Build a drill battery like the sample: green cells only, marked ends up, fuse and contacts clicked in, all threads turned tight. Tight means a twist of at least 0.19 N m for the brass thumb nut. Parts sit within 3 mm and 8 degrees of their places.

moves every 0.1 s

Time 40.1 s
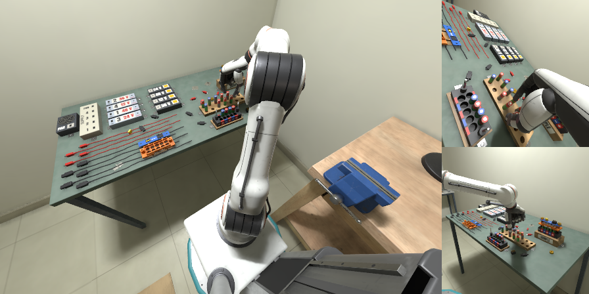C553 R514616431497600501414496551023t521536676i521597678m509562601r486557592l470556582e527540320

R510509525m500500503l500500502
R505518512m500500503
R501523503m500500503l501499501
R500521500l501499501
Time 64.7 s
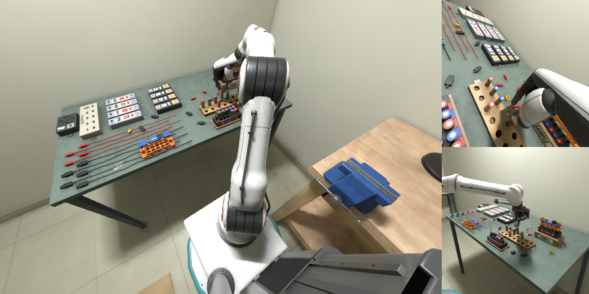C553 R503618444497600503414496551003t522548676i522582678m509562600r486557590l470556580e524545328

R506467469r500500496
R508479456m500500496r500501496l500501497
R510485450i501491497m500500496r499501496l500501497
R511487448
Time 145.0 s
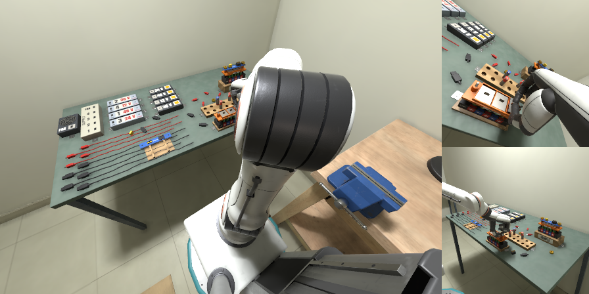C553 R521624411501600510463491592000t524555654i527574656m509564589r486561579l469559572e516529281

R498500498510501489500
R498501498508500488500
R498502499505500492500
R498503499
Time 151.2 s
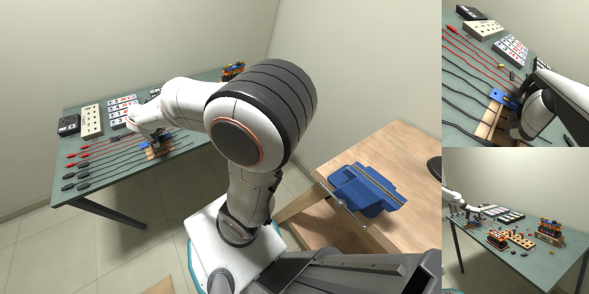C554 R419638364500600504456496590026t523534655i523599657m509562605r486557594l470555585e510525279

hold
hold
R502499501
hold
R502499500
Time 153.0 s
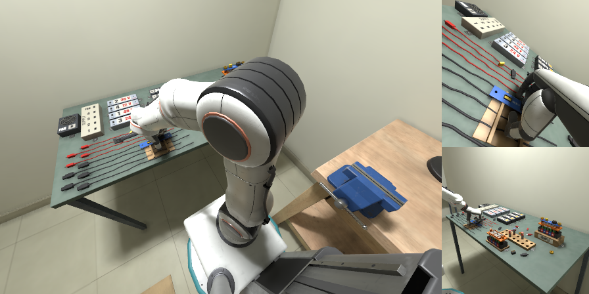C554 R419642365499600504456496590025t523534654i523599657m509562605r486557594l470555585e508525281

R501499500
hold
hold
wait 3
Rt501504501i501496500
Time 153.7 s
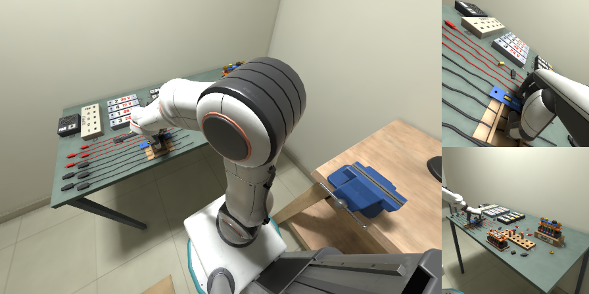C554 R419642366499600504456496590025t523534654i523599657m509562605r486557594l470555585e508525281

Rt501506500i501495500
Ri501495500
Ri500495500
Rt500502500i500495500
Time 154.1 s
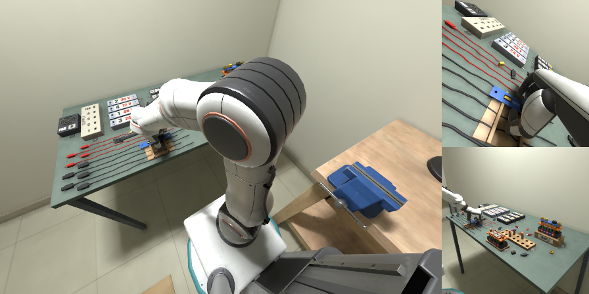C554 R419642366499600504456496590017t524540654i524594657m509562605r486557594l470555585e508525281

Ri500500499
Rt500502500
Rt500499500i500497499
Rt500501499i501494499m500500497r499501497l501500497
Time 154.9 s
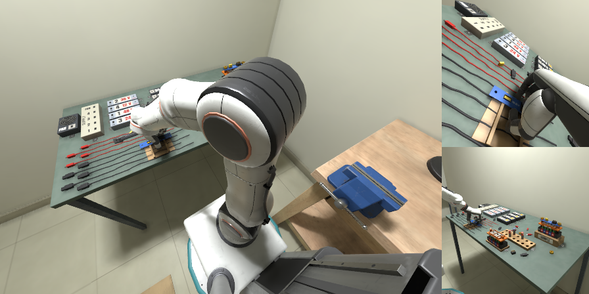C554 R419642366499600504456496590014t524541654i525590656m509562600r486557590l470556581e508525281

R504485501i500495499m500500496r500501496l501501497
R511477504t500506498i500494498m500500496r500501496l500501497
R524474509m500500496r499501496l500501497
R537475514m501500496r499501496l500501497
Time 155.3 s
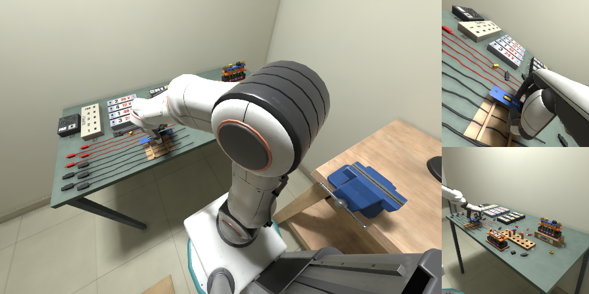C554 R422635367499600504456496590013t524541654i525590657m509562594r486558584l470558576e514524277

R545479517m501501496l500501497
R548482518500501500500m500501497r500502498
R548485518
R549486519m500501499r500502498l500501499
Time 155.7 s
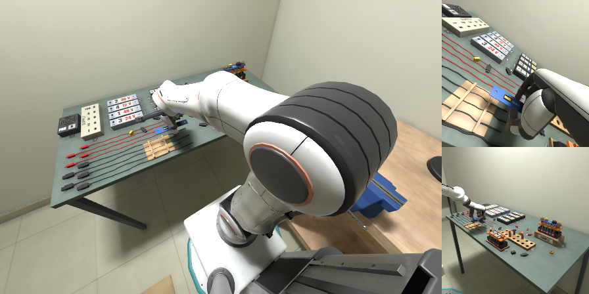C554 R444625375498600504457496590014t524541654i525590657m509563590r486559581l469559573e521525268

R548487519
R550487519
R549487519
R548487518
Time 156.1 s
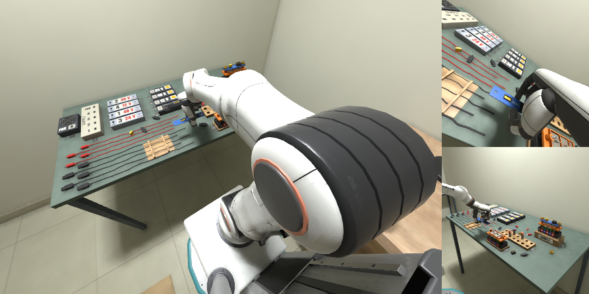C554 R465620383498600504457496590014t524542654i525590657m509564589r486560579l469560572e521525262

R549487518500501498500
R549487518
R549487519
R548488519
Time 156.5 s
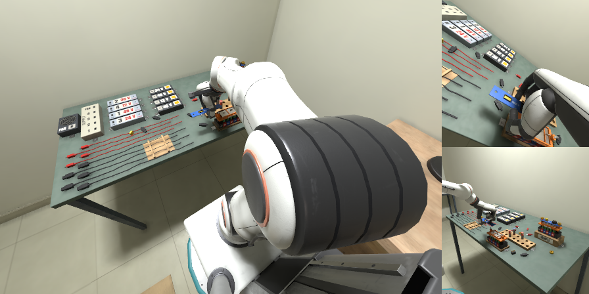C554 R485614391498600504457496590014t524542654i525590657m509564589r486560579l469560572e517525261

R549489519
R549492518
R544500516
R536508514
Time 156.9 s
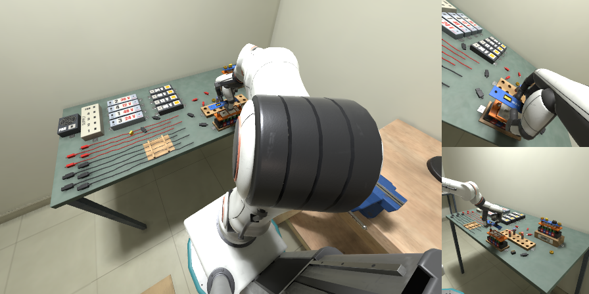C554 R506611398498600504457496590014t524542654i525590657m509564589r486560579l469560572e515525268

R522515508
R509518503
R502512500
hold
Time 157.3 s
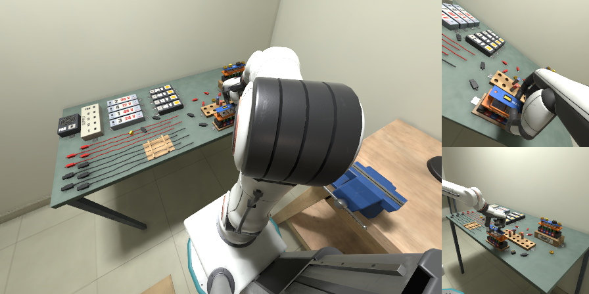C554 R512617400499600504457496590014t524542654i525590657m509564589r486560579l469560572e515524273

R500499499500500499500
hold
hold
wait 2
R499499500
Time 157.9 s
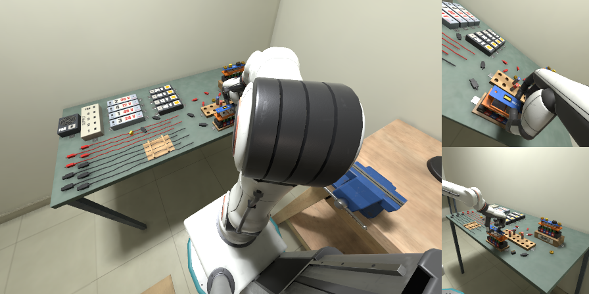C554 R512617400500600504457497590014t524542654i525590657m509564589r486560579l469560572e515524273

hold
R499500499t501505499i501493497r499501500
hold
hold
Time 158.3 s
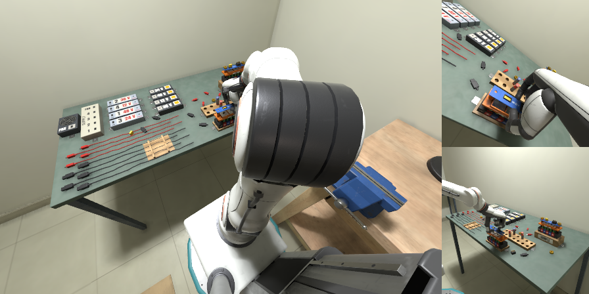C554 R512617400500600503457497590014t524541655i525590656m509564589r486561580l469560572e515524273

R500499500
R500500501
R500501502501500500500
R500502502
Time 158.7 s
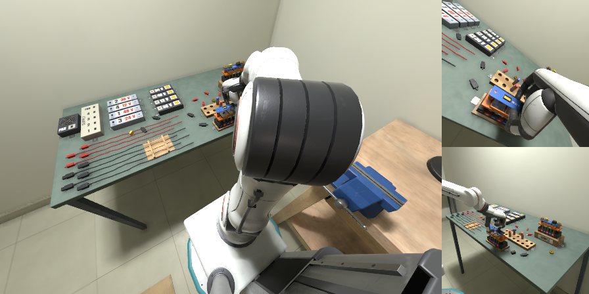C554 R512617401500600504457496590014t525541655i525589656m509564589r485561580l469560572e516524273

R500504501
R501505500
R501505500
R500505500
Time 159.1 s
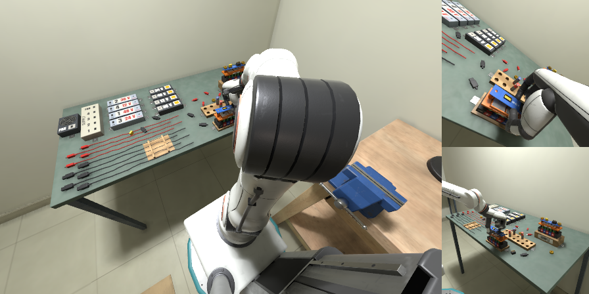C554 R512619401500600504457496590014t525541655i525589656m509564589r485561580l469560572e516524274

R500506499
R500506499
R500499500
R500498499
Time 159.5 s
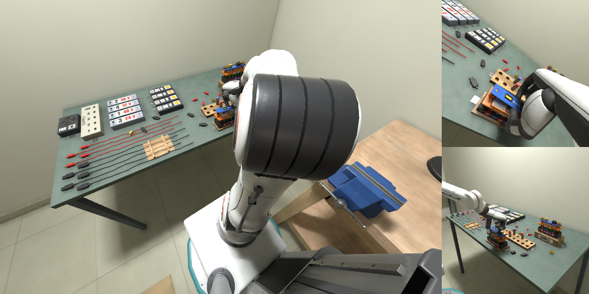C554 R512620402500600504457496590014t525541655i525589656m509564589r485561580l469560572e516524275

R500499499
hold
hold
hold
R500499499501499499500
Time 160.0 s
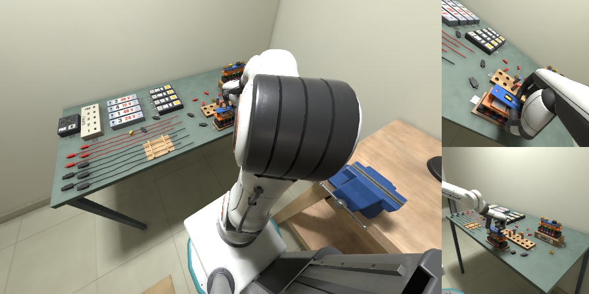C554 R512620401500600505457496590014t525541655i525589656m509564589r485561580l469560572e516524274

R500497499502498496500
R500494499502498494500
R499493499502498494500
R499497500502498496500
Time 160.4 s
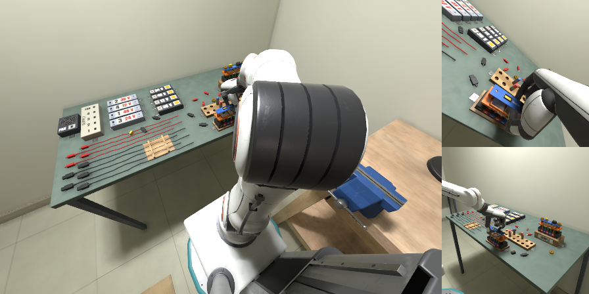C554 R512618401508599508454497589014t525541655i525589656m509564589r485561580l469560572e515524272

R500502500
R501505500
R500505499
R500505499
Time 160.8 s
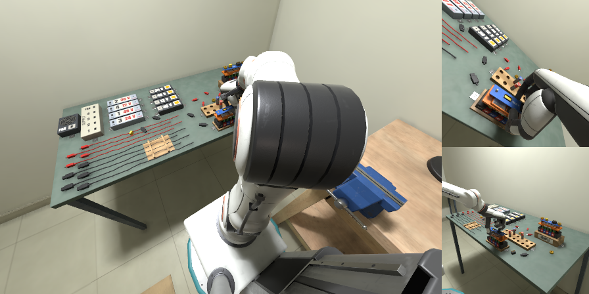C554 R512620401508599508453497588014t525541655i525589656m509564589r485561580l469560572e515524272

R500504500
R500504500
R500504499
R500503499
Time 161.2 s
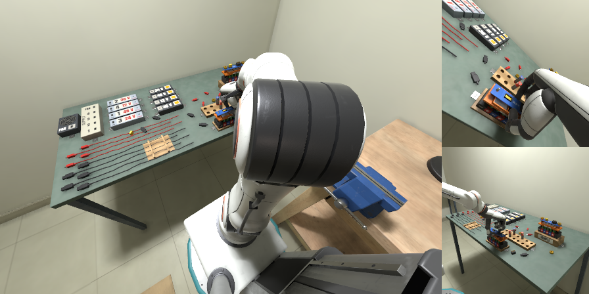C554 R512622401508599508453497588014t525541655i525589656m509564589r485561580l469560572e516524273

R500499500
hold
hold
R500500499
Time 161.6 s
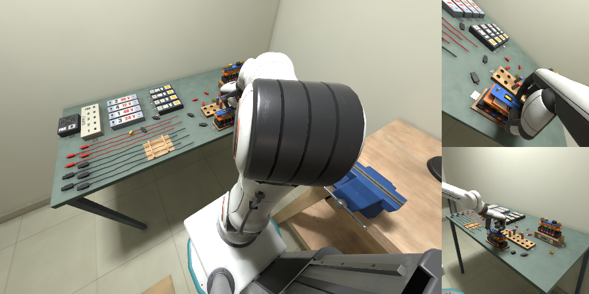C554 R512622401508599508453497588014t525541655i525589656m509564589r485561580l469560572e516524273

hold
hold
R500499500t500505498i501495499
Rt500502499i500498499
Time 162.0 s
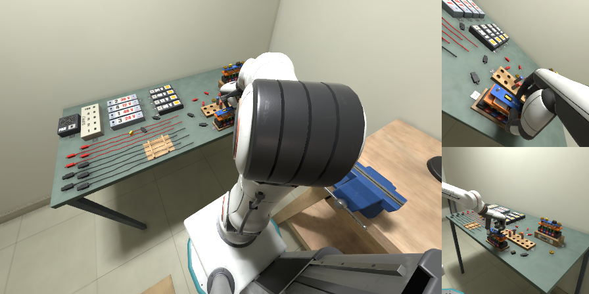C554 R512622401508599508453497588015t525541655i525589656m509564589r485561580l469560572e516524273

Rt500499500i500500499
R500498500t500499500i500501499
R500490500t500499500i500502500
R500481499t500498500i500502500
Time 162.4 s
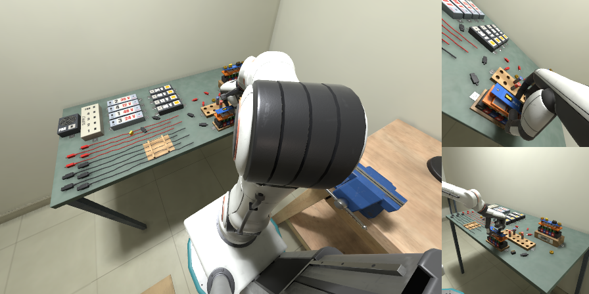C554 R512619401508599508453496588018t525539655i525591656m509564589r485561580l469560572e515524272

R501477499t499496500i499504500
R501478500t499495500i499506500m500498507r501497504l501497504
R500486500t499497500m500499508r501495506l500498504
Rm499501510r500498508l500499506
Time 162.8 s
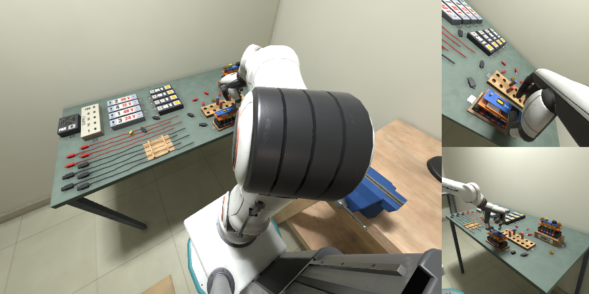C554 R512612401508599508453496588024t524534655i524597656m509562595r486558584l469558575e515525270

Ri500501501m499500509r500499506l501499503
Rm500499507r500499504l502497505
Ri500501501m500499504r500500503l500500502
Rt501497505i499506507r500500503
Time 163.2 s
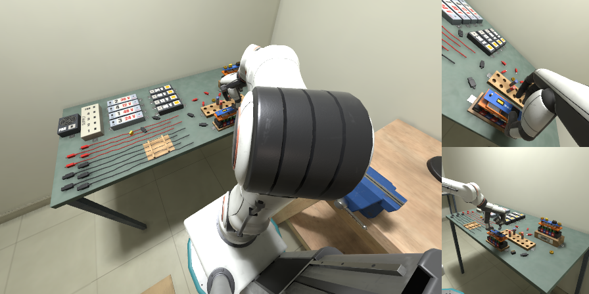C554 R512612401508599508453497588025t523534655i524598657m509562604r486556590l470556581e515525270

Rt500484517i497521518l500501501
Rt501465521i497538519m500500501r500500502l501500502
Rt501460513i499536510r500501502l501499503
Rt498469502i501525500l501499503
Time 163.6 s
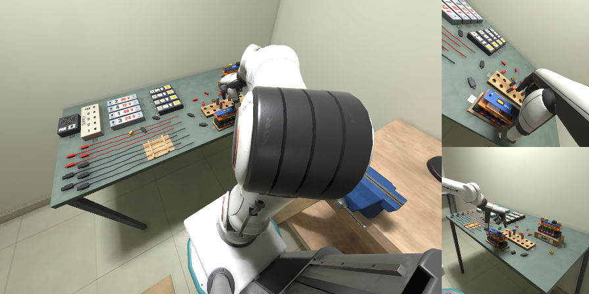C554 R512612401508599508453497588086t525494677i521641678m509562605r486557593l470556583e515525270

hold
Rt497494499
hold
hold
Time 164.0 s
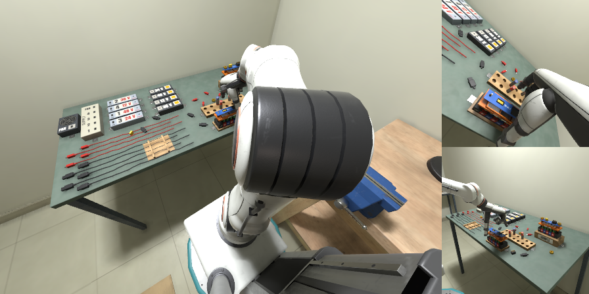C554 R512612401508599508453497588100t521484675i521648676m509562605r486557594l470556584e515525270

hold
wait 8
R496494499500498500500t500501500i500493502
R491488498500497500500t500506501i500486502
R481489496500495501500t500512501i500483501
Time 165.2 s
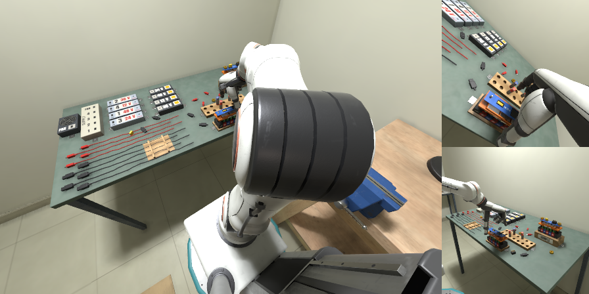C554 R510610401508599508451496587093t521487676i521640678m509562606r486557594l470556584e515525269

R471495494499493501500t500515501i500488500
R463501492499492501500t500513500i500489500
R459504491500492502500t500512500i500488500
R457506491500492502500t500512500i500488500
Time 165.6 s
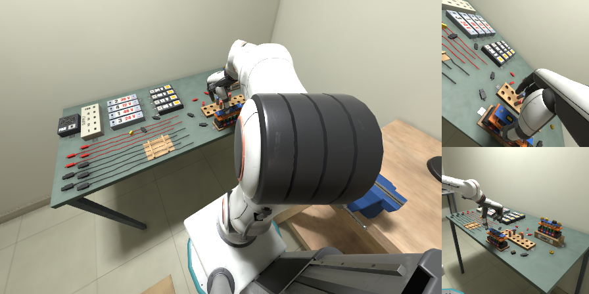C554 R498609398506599508443497582069t521503677i521625678m509562606r486557594l470556584e516525268

R456507491499491502500t500512500i500488500
R456508491499491502500t500511500i500488500
R457508491500491502500t500510500i500488500
R456509491500491503500t500510500i500488500
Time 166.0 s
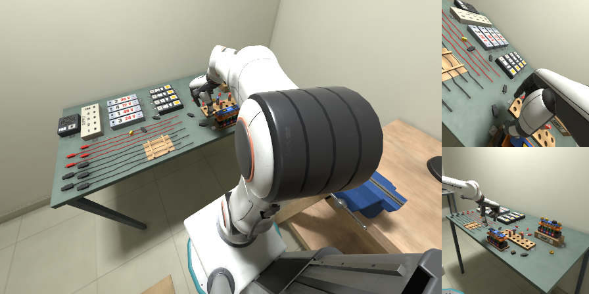C554 R476613394504600508432496573044t521519677i521607678m509562605r486557594l470556584e517524270

R456509491500491503500t500510500i500495500
R456509491500491503500t500510500i500495500
R456508491499491503500t500510500i500496500
R456508491499490503500t500501499i500495499m500500499r500500499
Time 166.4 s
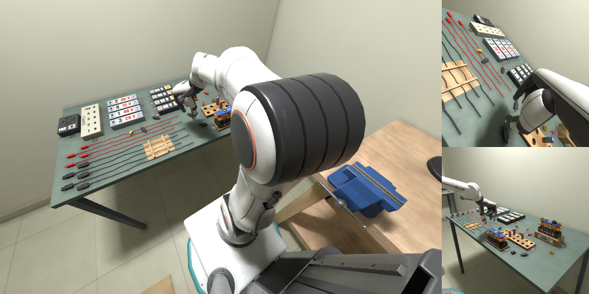C554 R457617391500600508423495563027t521532677i522599678m509562605r486557594l470556584e516524275

R456508491500490503500t500501500i500498500m500500501r499500500
R456508491500491503500m500500501
R457508491500492502500t500505500i500497500m500500499r500500499l500500499
R457508491500491503500t500502500i499499500m500501500r501500500l500499500
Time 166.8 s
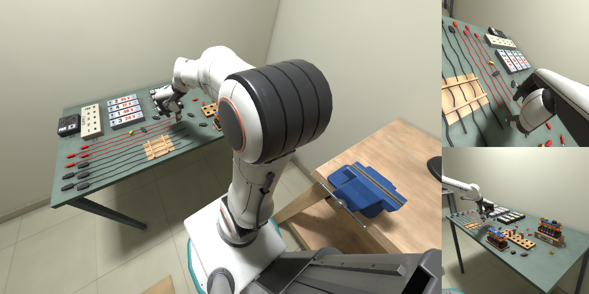C554 R437620387498600507415494552025t521533677i522597678m509562605r486557594l470556584e512525282

R457508491499491503500t500502500i499498500
R456508492499491503500t500501500i499501500m500500501r500500501l500500501
R456508491500491503500
R456508491500491503500
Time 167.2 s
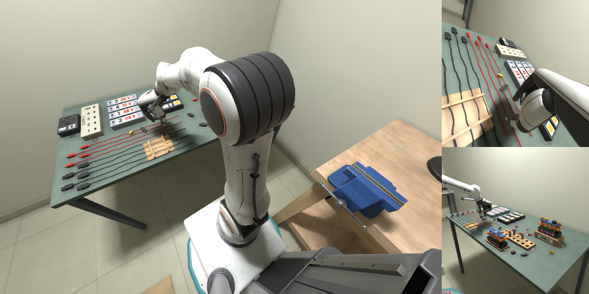C553 R418628386495600505408493539023t521536677i521597678m509562606r486557594l470555585e506530294

R456508491500491503500
R457508492500491503500
R458508492500491503500
R458508492499492503500
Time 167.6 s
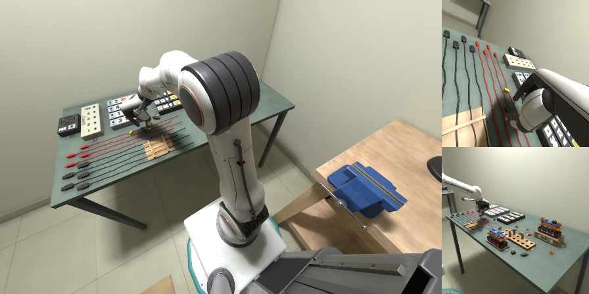C553 R401631383492600504404491528022t521536676i521597678m509562606r486557594l470556585e497534302

R461507492499492503500
R468505493500493503500
R475504495500495502500
R486502498
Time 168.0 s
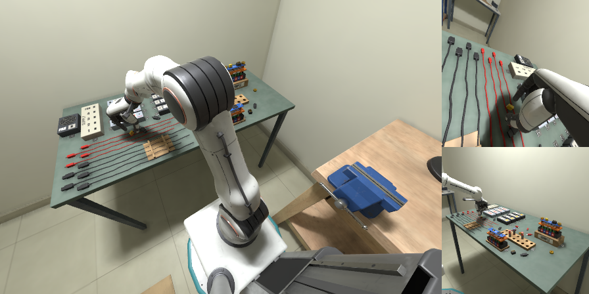C553 R384635380490599502402490516022t521536676i521597678m509562606r486557594l470556585e490538308

hold
hold
hold
R501499499500500501500
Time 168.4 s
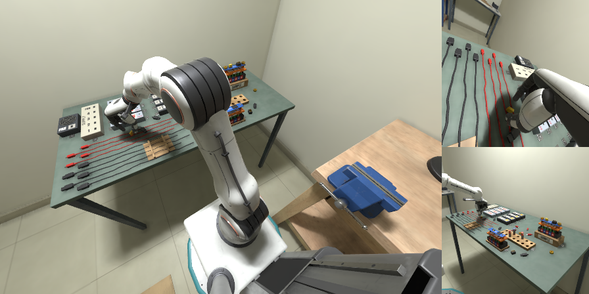C553 R382635380489599502402489516022t521536676i521597678m509562606r486557594l470556585e489538308

hold
R501499501t500505500i500494500
R501501503t500511500i501488500
R500502504500501500500t500501500i500498500
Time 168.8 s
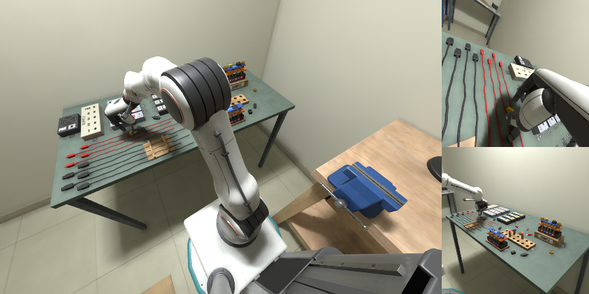C553 R382635380489599502402489516015t522541677i522591678m509562606r486557594l470556585e489538308

R500503503t500499500i500498500
R501503501t500503500i500497500
R501504500t500504500i500495500
R501504499t500505500
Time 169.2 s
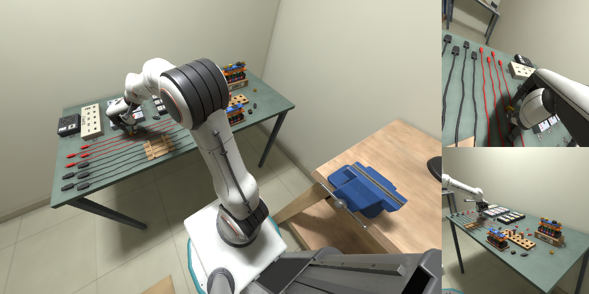C553 R382637381489599502402489517009t522544677i522587678m509562606r486557594l470556585e488539309

R501504499t500501500i500497500
R501504500t500505499i501494499m500500498r500500498l501500498
R501504500t500502500i500500499m499500500r500500499l501500500
R501504499i500502500
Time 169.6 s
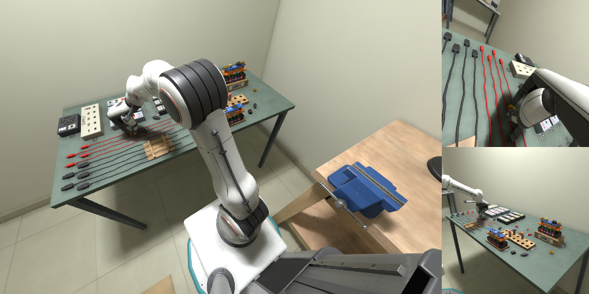C553 R382640381489599502402489517003t522548676i523582678m509562605r486557593l470556584e487539310

R501504499m500500501r500500501
R501499500
hold
hold
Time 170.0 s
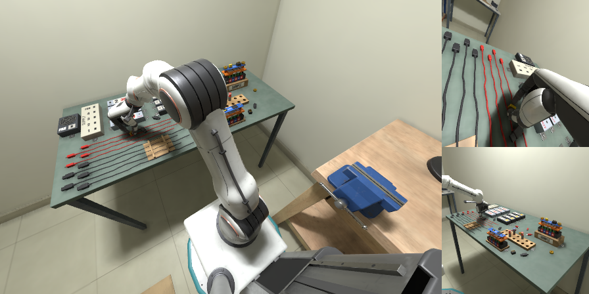C553 R382640381489599502402489517005t521548676i522585678m509562606r486557594l470555585e487540310

R501499499
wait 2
Rt500502500i500499500
Rt500505500i500495500
hold
R501498500t500505500i501495500
Rt500504500i501495500
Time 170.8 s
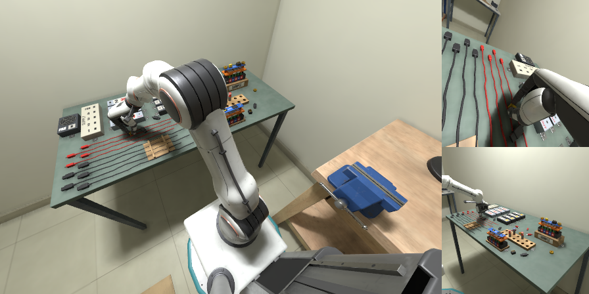C553 R382640381489599502402489517000t522552677i523580678m509562606r486557594l470555585e487539310

Rt499500500i500498500
Rt501506498i501494498m500500498r500500499l500500499
Rt501514495i502487495m500499495r500500496l500500496
Rt502520492i503482492l501500496
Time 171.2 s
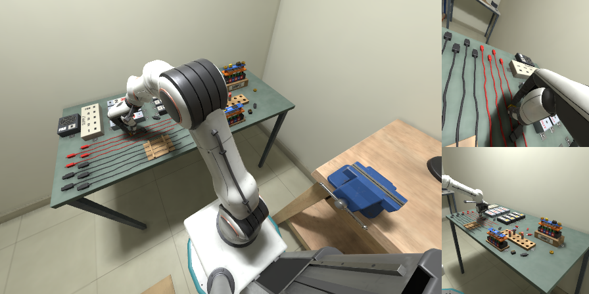C553 R382640381489599502402489517000t521553676i523578678m509562603r486557592l470556583e487539310

Rt502519493m500500495r500500496l501501496
Rt502519494i503482493m500500495r500500496l501501496
Rr500500496
Rm500500496r499501496l500501497
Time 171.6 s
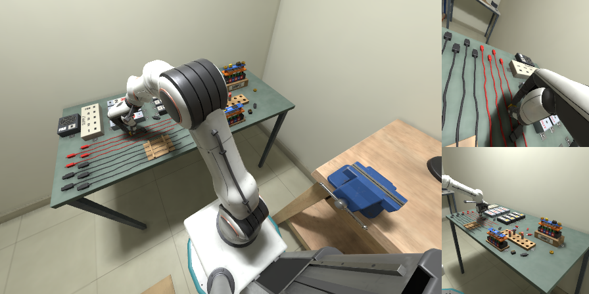C553 R382640381489599502402489517000t521554676i523578678m509562598r486557587l470557579e487539310

Ri503481493m500500496r499501496l500501497
hold
Rm500500496r500501496l500501497
hold
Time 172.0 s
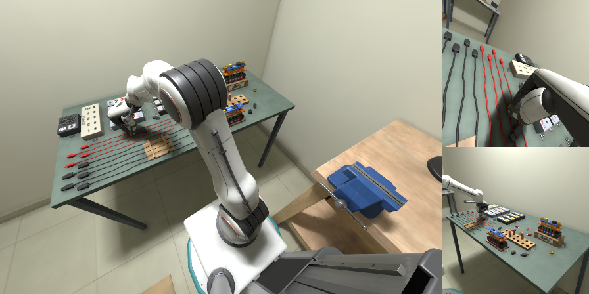C553 R382640381489599502402489517000t521554676i523577678m509562593r486558583l469558575e487539310

Rm500501497r500502498l500501498
R502499499
Rt503519493m500502498r499502499l500501499
hold
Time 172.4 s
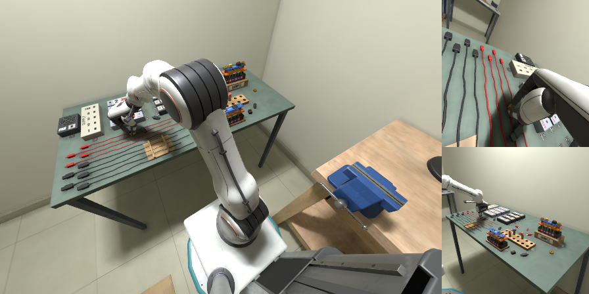C553 R382640381489599502402489517000t521554676i523577678m509564590r486560580l469559573e488539310

hold
R505488501
R511478501500501500500
R525473504500503500500
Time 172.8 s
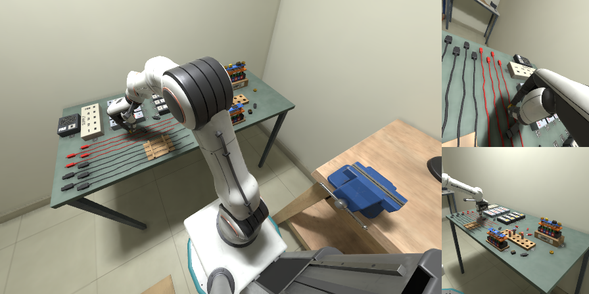C553 R385634381489599503402488518000t521554676i523578678m509564589r485560580l469560572e490538308

R538477505500506500500
R546481507500509500500
R551485507500511499500
R553488508499512499500
